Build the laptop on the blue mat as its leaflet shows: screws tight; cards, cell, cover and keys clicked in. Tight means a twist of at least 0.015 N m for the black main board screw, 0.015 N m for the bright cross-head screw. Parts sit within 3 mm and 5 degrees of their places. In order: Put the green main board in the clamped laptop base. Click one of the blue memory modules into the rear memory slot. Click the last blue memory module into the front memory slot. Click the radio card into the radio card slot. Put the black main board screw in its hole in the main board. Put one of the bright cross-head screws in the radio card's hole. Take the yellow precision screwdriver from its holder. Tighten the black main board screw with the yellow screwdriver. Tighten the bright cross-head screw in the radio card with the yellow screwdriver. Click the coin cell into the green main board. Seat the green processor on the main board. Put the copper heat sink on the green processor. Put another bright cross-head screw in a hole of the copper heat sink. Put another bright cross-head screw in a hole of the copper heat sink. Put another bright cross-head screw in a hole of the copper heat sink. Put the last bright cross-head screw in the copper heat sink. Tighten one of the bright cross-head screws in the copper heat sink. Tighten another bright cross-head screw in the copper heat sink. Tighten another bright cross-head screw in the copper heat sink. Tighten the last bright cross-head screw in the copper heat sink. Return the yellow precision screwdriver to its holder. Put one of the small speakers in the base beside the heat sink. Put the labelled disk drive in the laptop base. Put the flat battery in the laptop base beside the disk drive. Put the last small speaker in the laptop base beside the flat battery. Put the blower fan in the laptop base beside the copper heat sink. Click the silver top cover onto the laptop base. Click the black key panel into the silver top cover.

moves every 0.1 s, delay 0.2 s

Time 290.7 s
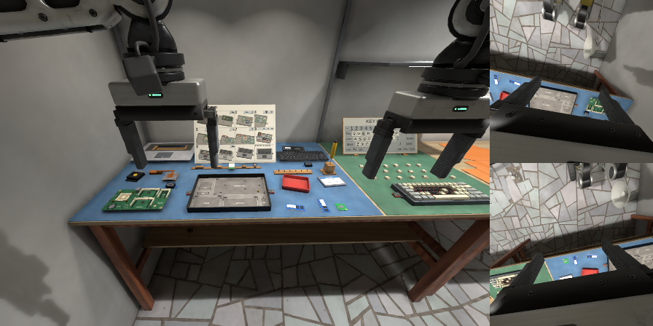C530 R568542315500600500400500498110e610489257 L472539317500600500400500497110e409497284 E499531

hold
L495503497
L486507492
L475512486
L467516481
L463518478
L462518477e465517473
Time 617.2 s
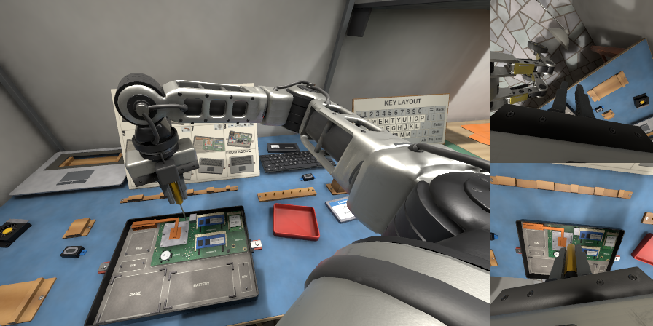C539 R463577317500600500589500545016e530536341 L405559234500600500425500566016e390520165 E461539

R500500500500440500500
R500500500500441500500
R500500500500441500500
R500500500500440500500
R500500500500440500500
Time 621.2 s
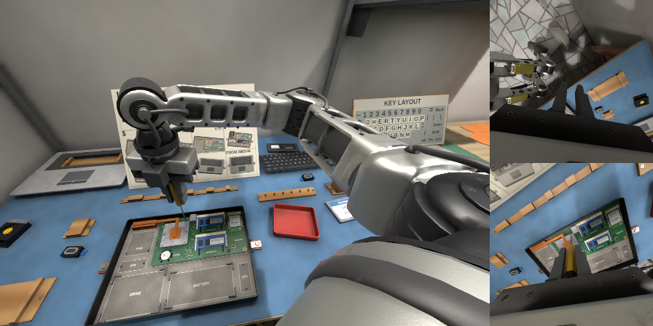C539 R463579317499600501599501489016e530539341 L405559234500600500425500566016e390520165 E461539

R500496500500503500500
R500497500
hold
hold
R500500500500479500500
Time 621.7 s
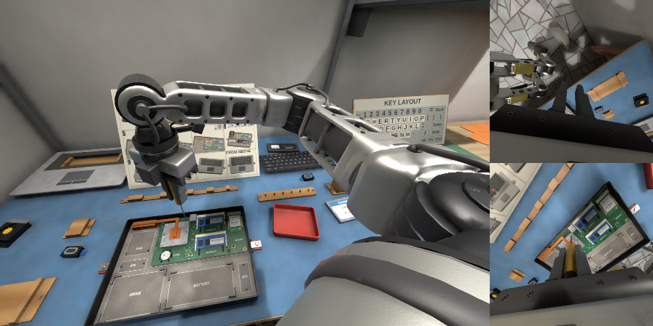C539 R463577317500600500591500459016e530537341 L405559234500600500425500566016e390520165 E461539

R500500500500458500500
R500500500500451500500e500498500
R500500500500451500500
R500500500500451500500
R500501500500451500500
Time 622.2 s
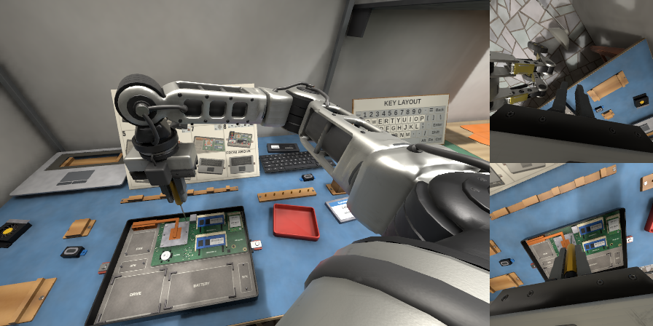C539 R463578317500600500599500516016e530537341 L405559234500600500425500566016e390520165 E461539

R500500500500451501500
R500500500500450501500
R500500500500450500500
R500501500500454500500
R500504500500471500500
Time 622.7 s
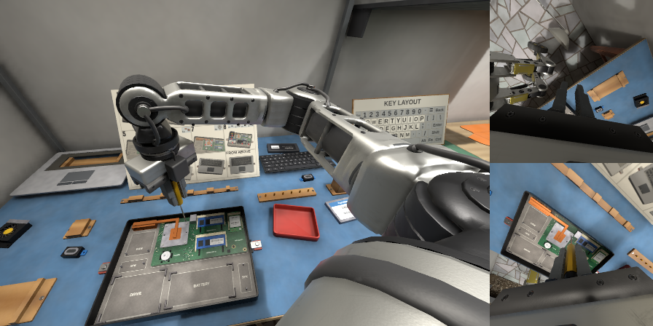C539 R463578317500600500546500589016e530537341 L405560234500600500425500566016e390520165 E461539

R500507500500494500500
R500506500500523500500
R499504500500547500500
R499504501500558500500
R500504501500561500500e500498500
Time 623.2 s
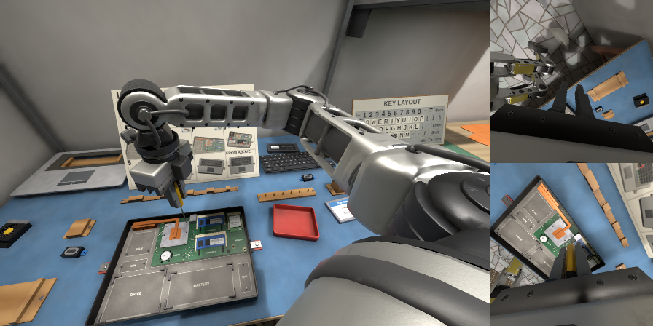C539 R463579317500600500528500596016e530538341 L405560234500600500425500566016e390520165 E461539

R500504501501561500500
R500504501501561500500
R500504501501561500500
R500504501500561500500
R500504501500562500500
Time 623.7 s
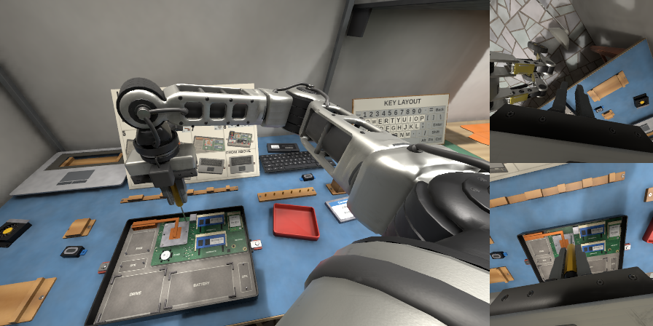C539 R463579317500600500600500509016e530537342 L405559234500600500425500566016e390520165 E461539

R500503501500558500500
R500500501501536500500
R501496501501514500500
hold
R500497500
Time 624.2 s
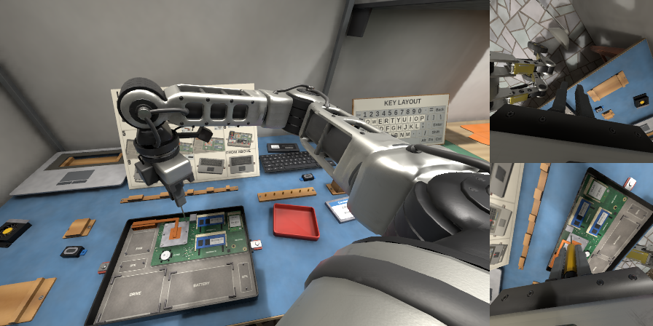C539 R463578317500600500571500430016e530538341 L405559234500600500425500566016e390520165 E461539

hold
hold
R499496499500488500500e499495500
R498493497500475500500e498485500 Le500499500
R497495496500461499500e496486500
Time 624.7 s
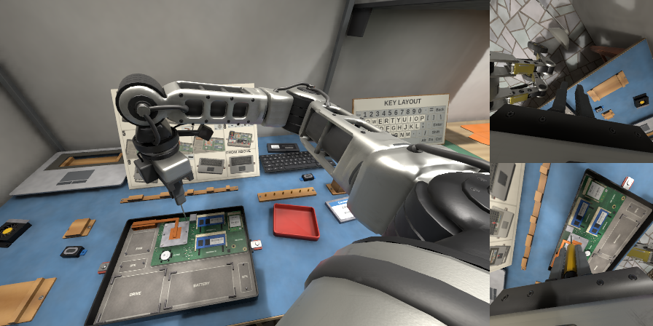C539 R463577317500600500571500430016e530537341 L405559234500600500425500566016e390520165 E461539

R497498496500450499500
R496500495499445500500
R496500494500444500500
R496500494500443500500
R496500495500443500500
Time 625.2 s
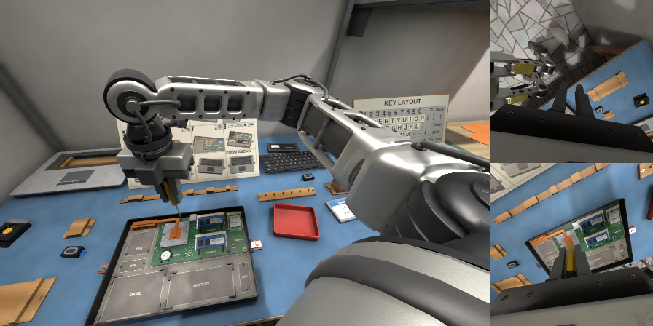C539 R462576315500600500600500507016e528533341 L405559234500600500425500566016e390520165 E461539

R496500495500444500500
R496499495500444501500
R497499495500443501500
R497500494500443500500
R496500494500443500500
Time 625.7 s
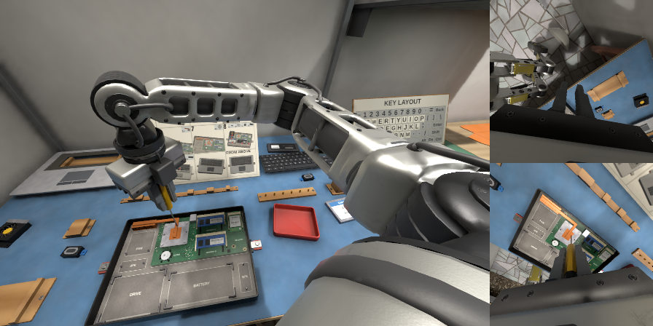C539 R459575312500600500543500590016e525534340 L405559234500600500425500566016e390520165 E461539

R495500495500443500500
R496500495500443500500
R496500495500444500500
R496500495500444500500
R496500495500443500500
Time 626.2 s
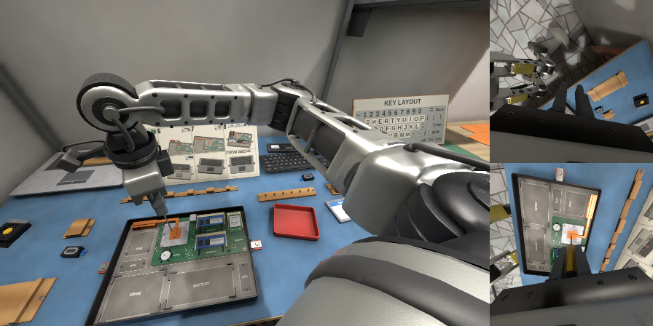C539 R458575309500600500450500587016e521534340 L405559234500600500425500566016e390520165 E461539

R496500495500443500500
R496500495500443500500
R496500495500443500500
R496500494500443500500
R496500494500444500500
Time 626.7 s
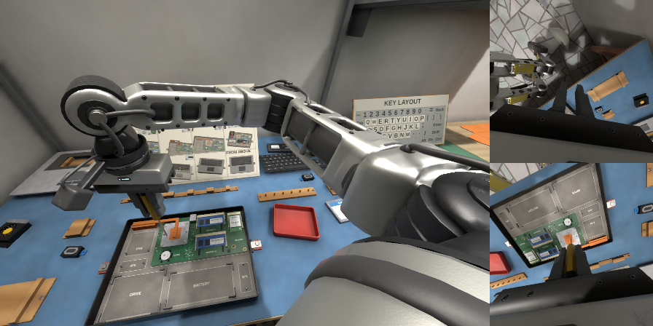C539 R455575306500600500401500487016e518535339 L405559234500600500425500566016e390520165 E461539

R497500495500445500500e496490499
R497500496500450500500e498486499
R497499496500457500500e497492499
R498501497500469500500e497499499
R499503498500481500500
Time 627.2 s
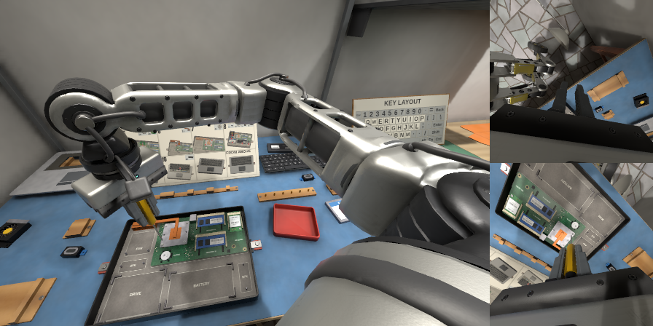C539 R453575303500600500456500410016e516532338 L405559234500600500425500566016e390520165 E461539

R500503499500490500500
hold
hold
R500502500
R500504500
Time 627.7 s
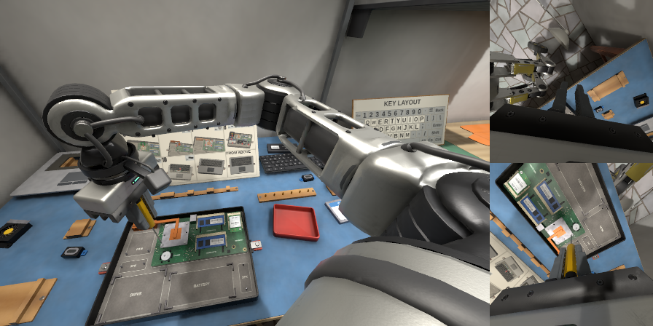C539 R453577303500600500481500402016e515532337 L405560234500600500425500566016e390520165 E461539

R500506500
R500506501500504500500
R499503500500525500500
R499503500500547500500
R500503500500558500500
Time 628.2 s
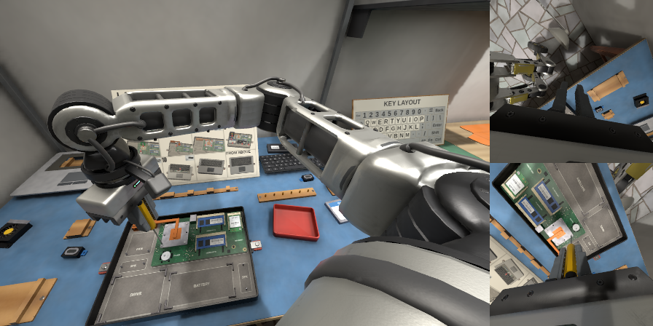C539 R453579303500600500474500403016e515533338 L405560234500600500425500566016e390520165 E461539

R500503501500560501500
R500503501500561501500
R500503500500561500500
R499503500500560500500e500498501
R500503500500560500500
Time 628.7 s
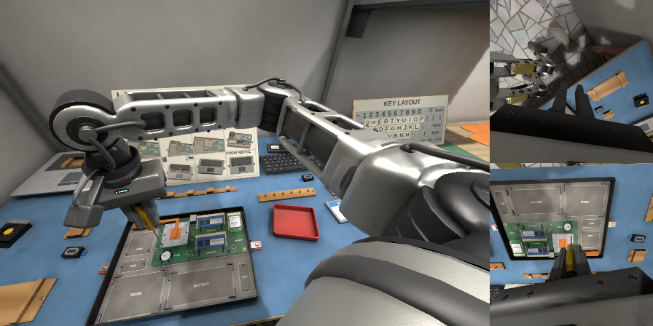C539 R453579303500600500403500477016e515533338 L405560234500600500425500566016e390520165 E461539

R500503500500561500500
R500503500500561500500
R500503500500560500500
R500503500500560500500
R500503500500561500500
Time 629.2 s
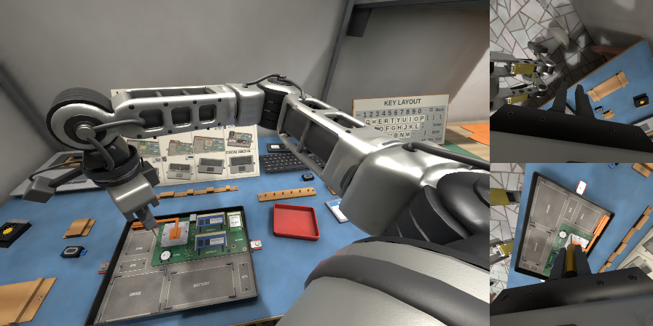C539 R453578303500600500428500570016e515532338 L405559234500600500425500566016e390520165 E461539

R500503500500561500500
R500503500500560500500
R500503500500560500500
R500503500500561500500
R500503500500561500500
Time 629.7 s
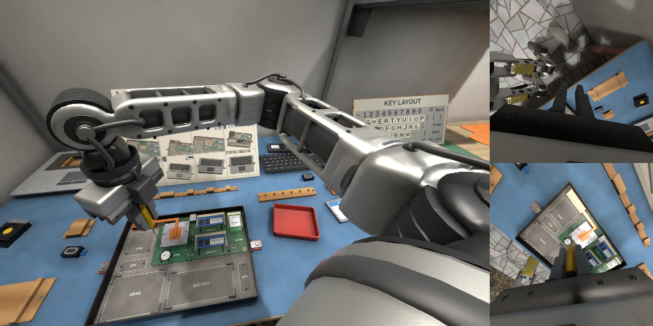C539 R453578303500600500532500595016e515532338 L405559234500600500425500566016e390520165 E461539

R500503500500560500500e500498500
R500502500500556500500
R500499500500536500500
R500497500500509500500
R499496500500478500500
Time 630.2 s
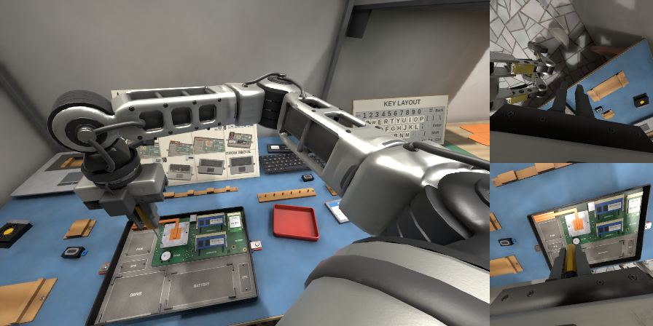C539 R453579303500600500599500515016e515531338 L405560234500600500425500566016e390520165 E461539

R499498500500453500500
R500499500500443500500
R500500500500441500500
R500500500500440500500
R500500500500440500500
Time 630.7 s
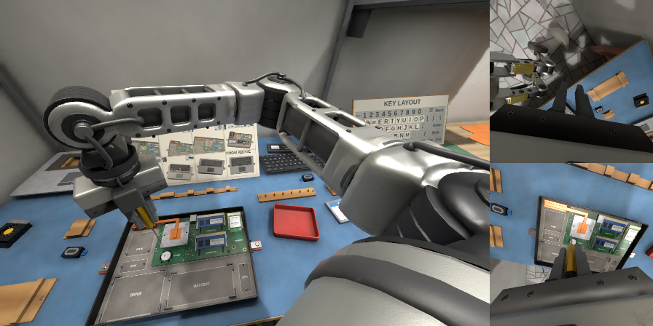C539 R453577303500600500575500566016e515531337 L405560234500600500425500566016e390520165 E461539

R500500500500440500500
R500500500500441500500
R500500500500441500500
R500500500500440500500
R500500500500440500500
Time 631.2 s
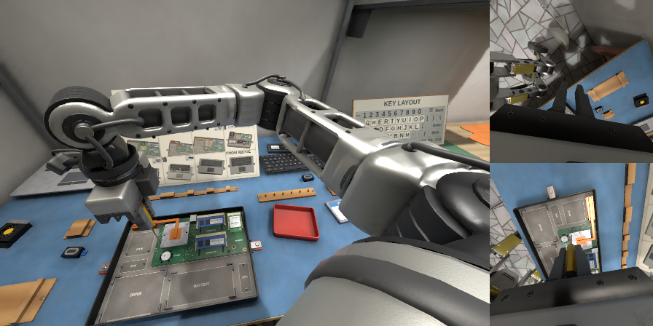C539 R453578303500600500473500596016e515532337 L405560234500600500425500566016e390520165 E461539

R500500500500440500500
R500500500500440500500
R500500500500440500500
R500500500500440500500
R500500500500440500500
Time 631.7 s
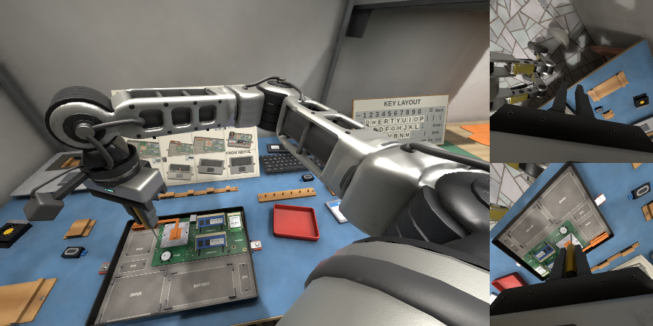C539 R453578303500600500404500528016e515533338 L405560234500600500425500566016e390520165 E461539

R500500500500441499500
R500500500500441499500
R500500500500440500500
R500500500500444500500
R500500500500465500500
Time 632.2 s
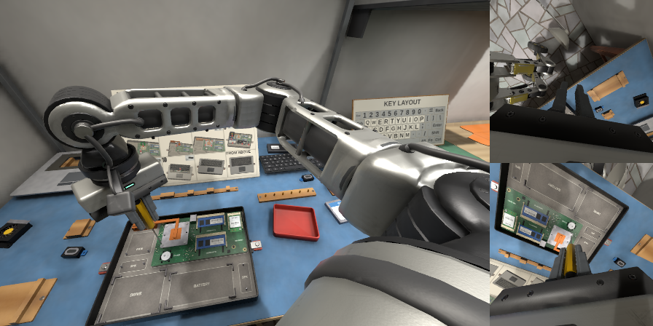C539 R453578303500600500442500419016e515533337 L405560234500600500425500566016e390520165 E461539

R500500500500487500500
hold
hold
R500503500
R500506500500504500500
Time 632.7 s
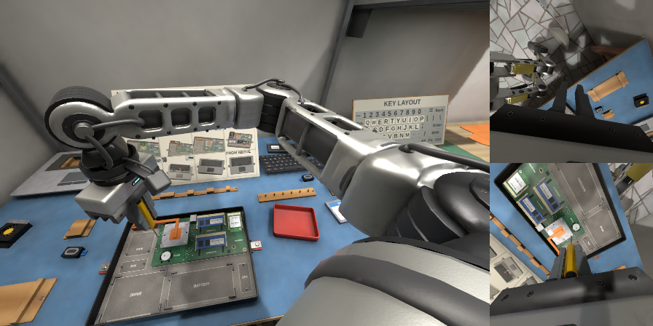C539 R453578303500600500481500402016e515534337 L405560234500600500425500566016e390520165 E461539

R501505500500525500500
R501502500500547500500
R501502500500558500500
R500502500500560500500
R500502500499560500500e500498500
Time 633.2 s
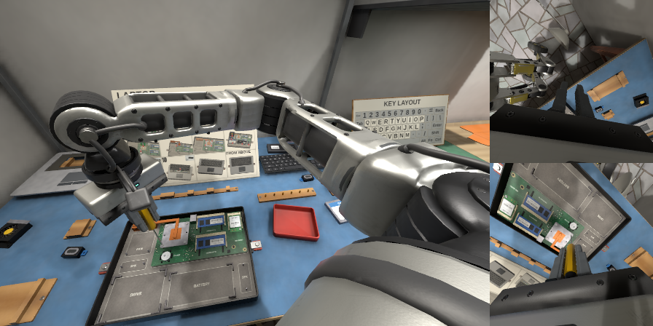C539 R453579303500600500439500421016e515535338 L405560234500600500425500566016e390520165 E461539

R500502500499560500500
R500502500500560500500
R500502499500560500500
R500502500500561500500
R500502500500561500500
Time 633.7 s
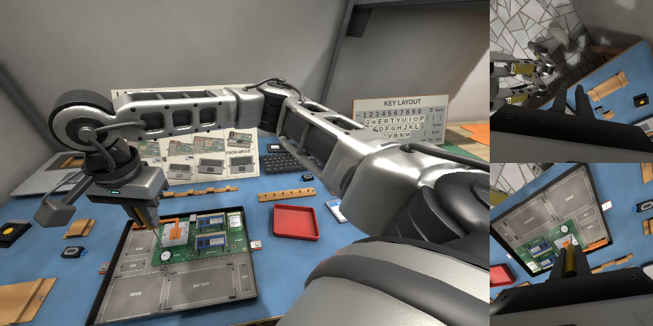C539 R453579303500600500402500520016e515533338 L405560234500600500425500566016e390520165 E461539

R500502500500560500500
R499502500500560500500
R499502500500560501500
R500502500500560501500
R499502500500561501500
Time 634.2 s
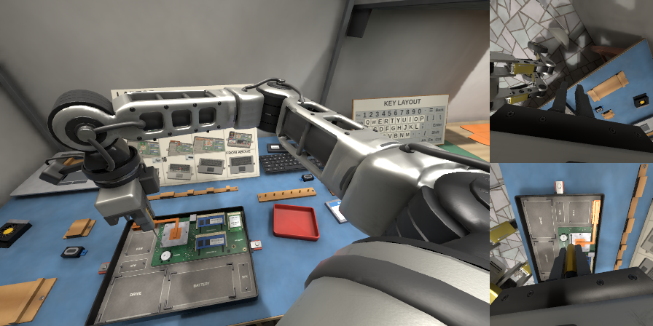C539 R453579303501600500476500597016e515534338 L405560234500600500425500566016e390520165 E461539

R499502500501561500500
R499502500501560500500e499496500
R499502501500560500500
R500502501500560501500
R500502501501560500500
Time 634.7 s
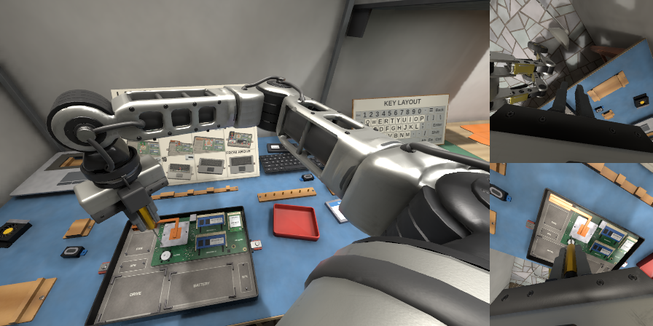C539 R453578303500600500577500564016e515533338 L405559234500600500425500566016e390520165 E461539

R500502501501561500500
R500501501501557500500
R500498501501536500500
R500496501500509500500
R500496500500477500500
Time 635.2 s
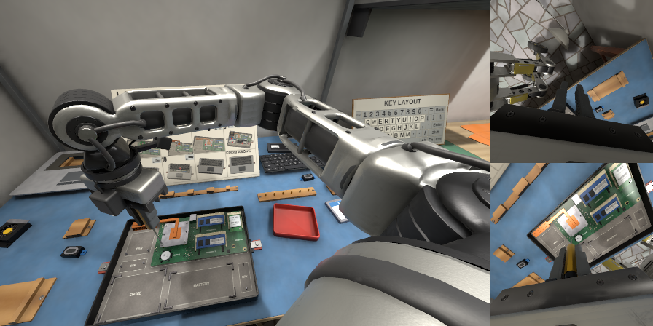C539 R453578302500600500594500465016e515532338 L405559234500600500425500566016e390520165 E461539

R500498500500453500500
R500499500500443500500
R500500500500441500500
R500500500500440500500
R500500500500440500500
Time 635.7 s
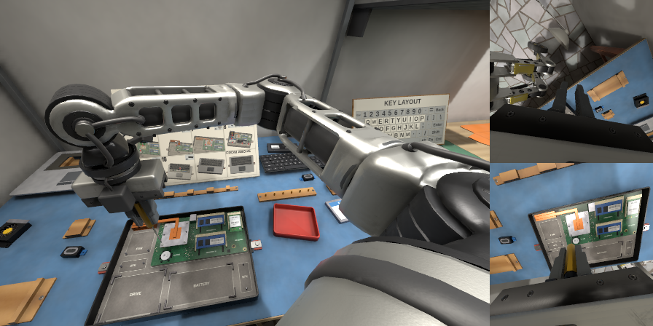C539 R453577303500600500596500528016e515532338 L405559234500600500425500566016e390520165 E461539

R500500500500441500500
R500500500500441500500
R500500500500440500500
R500500500500440501500
R500500500500440501500
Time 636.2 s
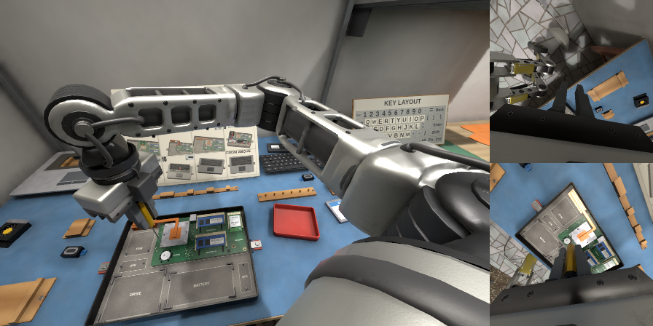C539 R453577303500600500516500599016e515533337 L405559234500600500425500566016e390520165 E461539

R500500500500441500500
R500500500500441500500
R500500500500440500500
R500500500500440500500
R500500500500440500500
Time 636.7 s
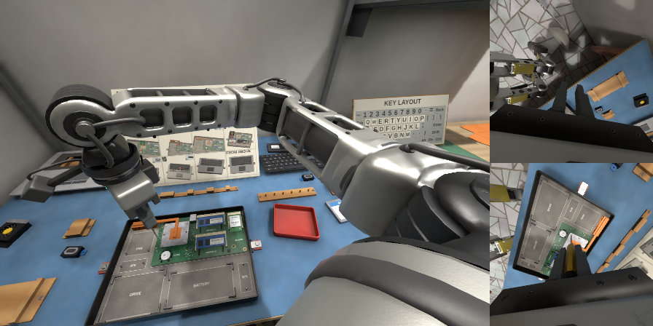C539 R453577303500600500418500558016e515533338 L405559234500600500425500566016e390520165 E461539

R500500500500441500500
R500500500500441500500
R500500500500440500500
R500500500500440500500
R500500500500440500500
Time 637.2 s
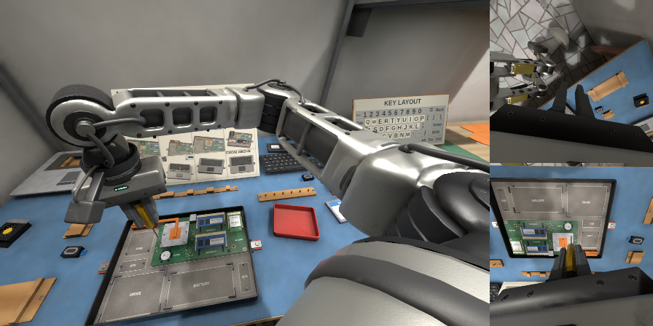C539 R453577303500600500412500452016e515534338 L405559234500600500425500566016e390520165 E461539

R499500500500444500500
R499500500501465500500
hold
R501500500500498500500
hold
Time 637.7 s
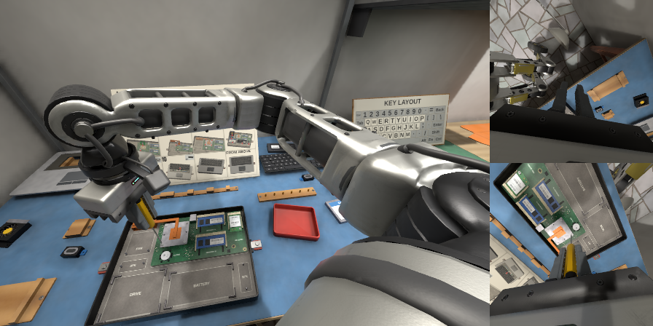C539 R453577303500600500480500402016e515534337 L405559234500600500425500566016e390520165 E461539

hold
R499503499
R499506499500504500500
R500505500500525500500
R501502500500547500500
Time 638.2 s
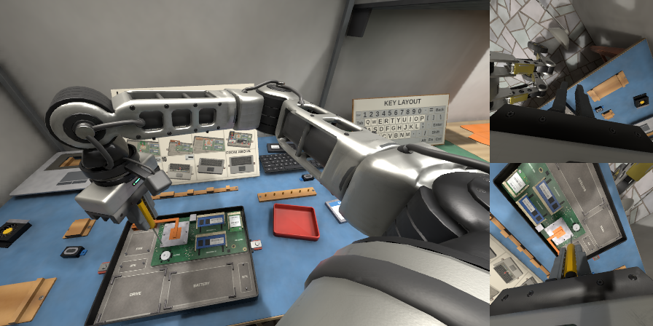C539 R453578303500600500481500402016e515535337 L405559234500600500425500566016e390520165 E461539

R501502500500558500500
R500502500499560500500e502498501
R500502500499560500500
R500502499500560500500
R500502499500560500500
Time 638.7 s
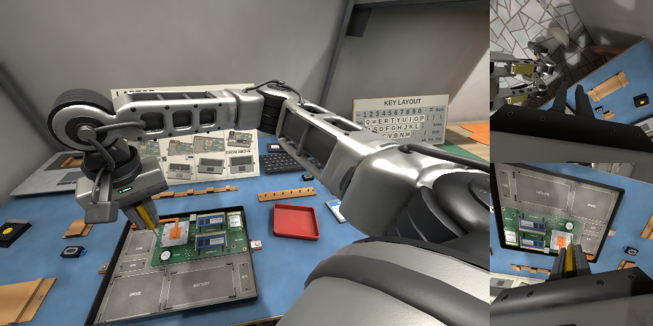C539 R453578303500600500411500455016e515534338 L405559234500600500425500566016e390520165 E461539

R500502500499560500500
R500502500499560501500
R500502499500561501500
R499502499500561500500
R499502500500560500500
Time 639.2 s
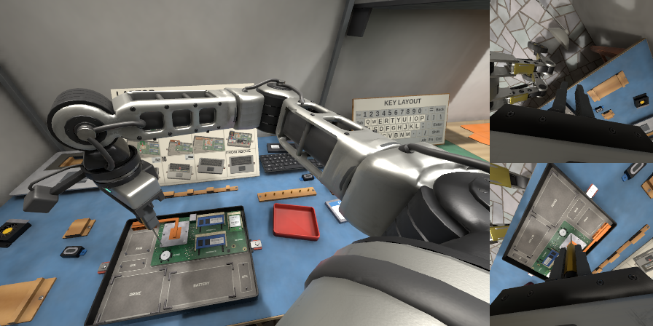C539 R453578303500600500421500561016e515534338 L405559234500600500425500566016e390520165 E461539

R500502500500560501500
R500502500500560501500
R499502500500560501500
R499502500500560500500
R499502500500561501500
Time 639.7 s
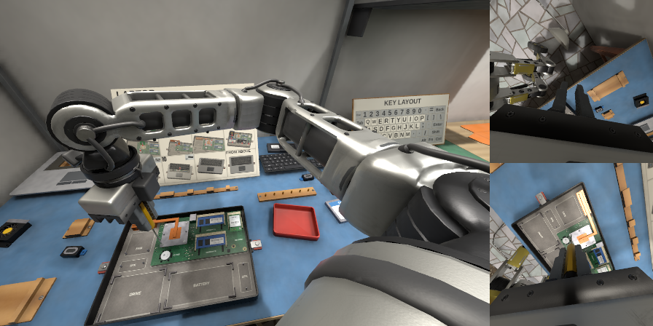C539 R453578303501600500520500598016e515534337 L405559234500600500425500566016e390520165 E461539

R500502500500561501500
R499502501500560501500
R499502501500560500500
R499502501500560500500
R500501500501556500500
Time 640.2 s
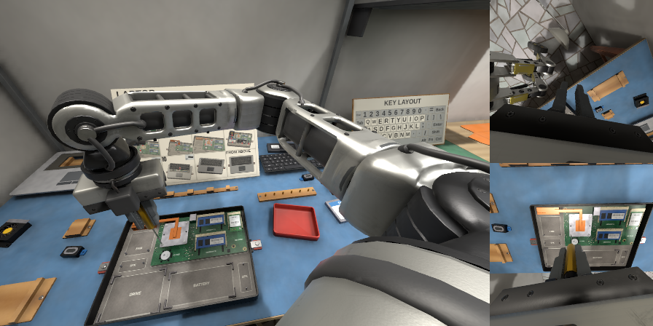C539 R453578303500600499597500525016e515534338 L405559234500600500425500566016e390520165 E461539

R500498500501536500500
R500495501500509500500
R500495501500478500500
R500498500500454500500
R500500500500442500500
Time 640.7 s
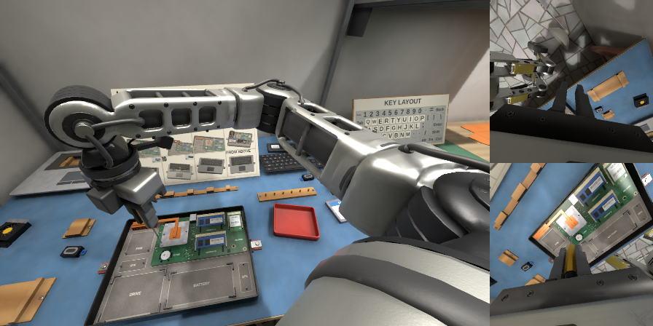C539 R453577303500600500595500468016e515534337 L405559234500600500425500566016e390520165 E461539

R500500500500440500500
R500500500500441500500
R500500500500441500500
R500500500500440500500
R500500500500440501500
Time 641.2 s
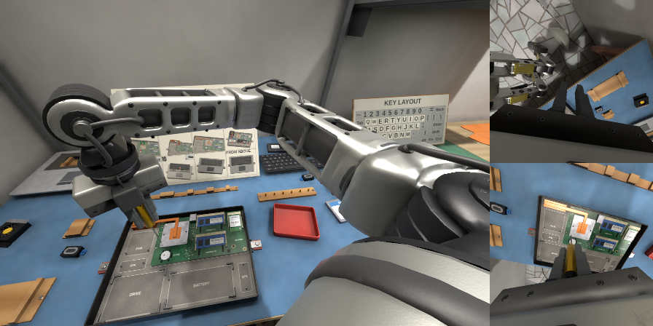C539 R453577303500600500581500559016e515534337 L405559234500600500425500566016e390520165 E461539

R500500500500441501500
R500500500500441500500
R500500500500440500500
R500500500500440500500
R500500500500440500500
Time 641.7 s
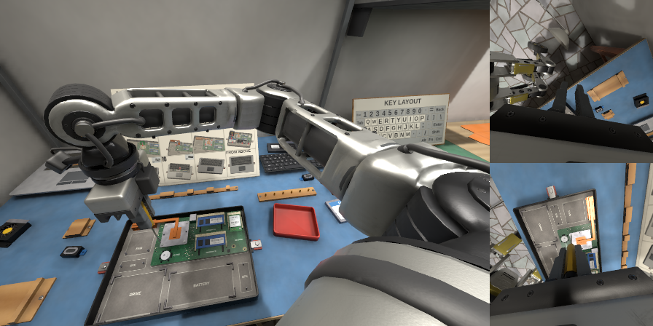C539 R453577303500600500472500596016e515534337 L405559234500600500425500566016e390520165 E461539

R500500500500440500500
R500500500500441500500
R500500500500441500500
R500500500500440500500
R500500500500440500500
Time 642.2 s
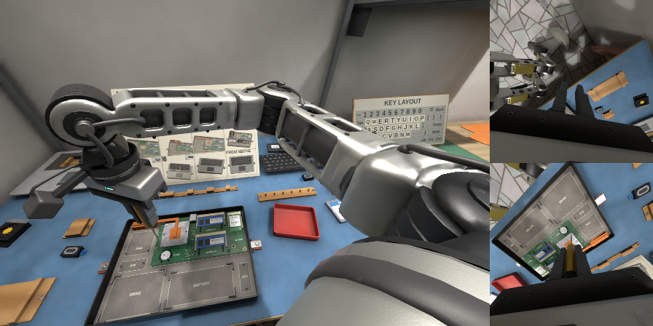C539 R453577303500600500401500517016e515535337 L405559234500600500425500566016e390520165 E461539

R500500500500441500500
R500500500500441500500
R500500499500440500500
R500500500501444500500
R500500500501465500500
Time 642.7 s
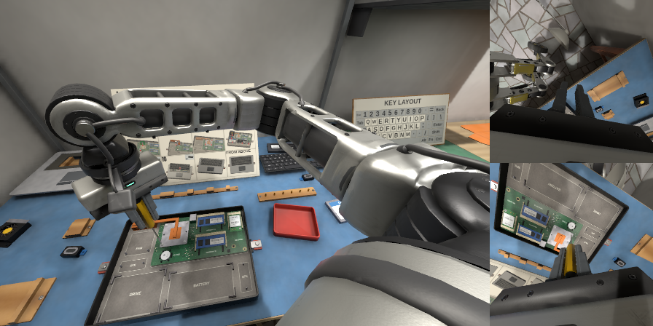C539 R453577303500600499442499419016e515535337 L405559234500600500425500566016e390520165 E461539

R500500500500487500500
hold
hold
R500503500
R500506500500504500500
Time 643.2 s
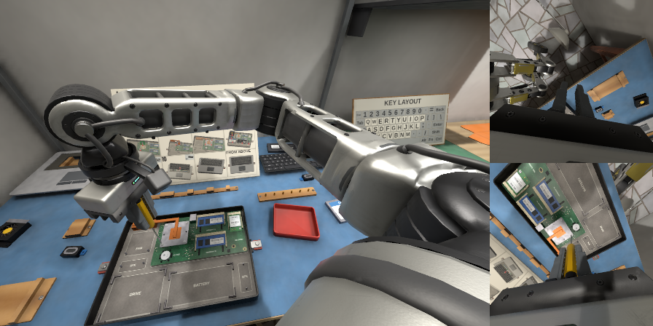C539 R453577303500600500481500402016e515535337 L405559234500600500425500566016e390520165 E461539

R500505500500525500500
R500502500500547500500
R500502500500558500500
R500502500500560500500e500498500
R500502500499560500500
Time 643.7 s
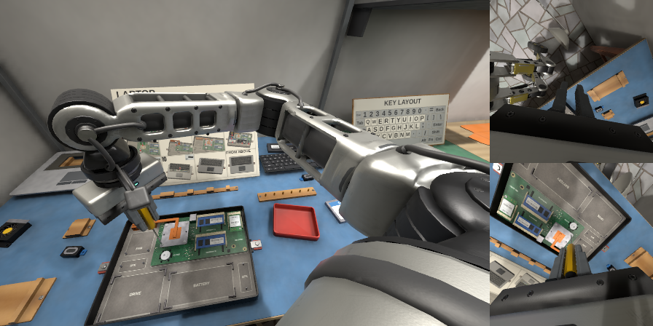C539 R453578303500600500439500421016e515536337 L405559234500600500425500566016e390520165 E461539

R500502500499560500500
R500502499500560500500
R500502499500560500500
R500502500500560500500
R500502500499560500500
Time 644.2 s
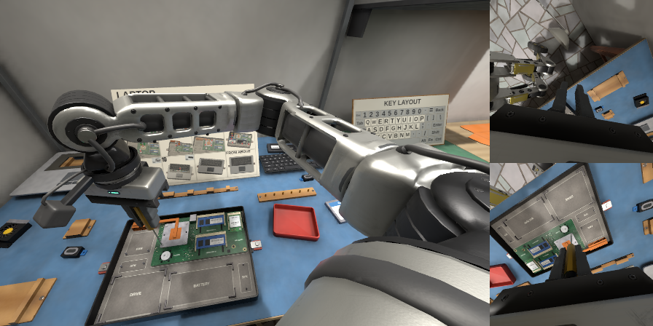C539 R453579303500600501402500521016e515536337 L405560234500600500425500566016e390520165 E461539

R500502500500560501500
R500502499500561501500
R499502500500561500500
R499502500500560500500
R499502500500560500500
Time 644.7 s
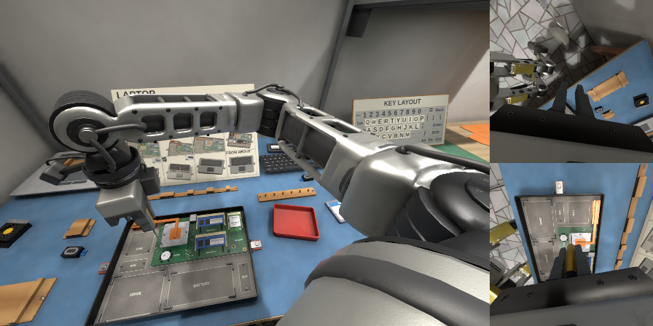C539 R453579303500600500476500597016e515536337 L405559234500600500425500566016e390520165 E461539

R500502500500560501500
R500502500500560501500
R499502500500560500500
R499502501500560500500
R500502501501561500500
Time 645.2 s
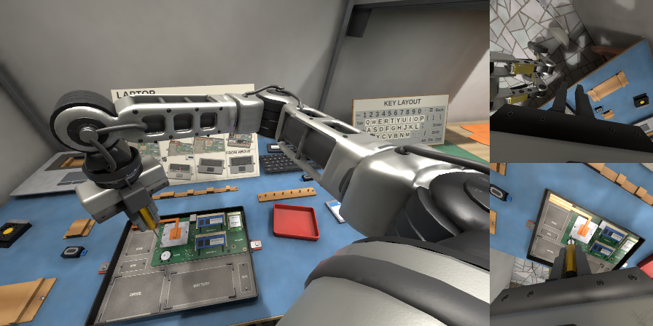C539 R453579303500600500577500564016e515537337 L405559234500600500425500566016e390520165 E461539

R500502501501561500500
R500501501500556500500
R500498501500535500500
R500495500501509500500
R500496500501478500500
